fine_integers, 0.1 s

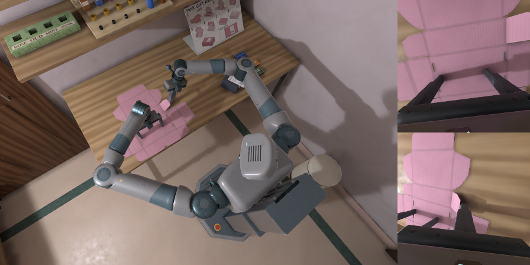R 688 6 44, 3 35 -94, -7 -93 -35, 0. L 602 208 15, 1 0 -100, -7 -100 0, 128. Base. Camera 41 302 1205, 30 -24 -92, -61 -79 1
68814,640,4410,-27788,1071,-200,0,60195,20822,1476,-31393,1086,-98,12798,0,0,0

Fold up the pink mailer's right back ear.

69160,4660,5169,-27205,1066,-133,0,60202,20749,83,-31379,1122,-56,12800,-1,1,10
